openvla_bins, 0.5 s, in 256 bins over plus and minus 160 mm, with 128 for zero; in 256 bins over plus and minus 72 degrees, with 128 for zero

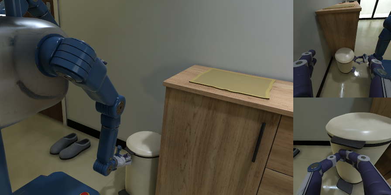R -113 330 1263, 36 6 93, 91 21 -37, 1, tips 0 -11 145, 12 0 145, -12 14 147. L -280 -164 1287, 82 58 -6, -37 44 -81, 126, tips 0 75 145, 12 -74 147, -12 -74 147. Camera 1104, 6 -93 -37

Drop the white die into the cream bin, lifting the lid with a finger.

135 84 114 128 128 128 0 128 128 128 128 128 128 128 128 128 128 128 128 128 128 128 255 128 128 128 128 128 128 128 128 128
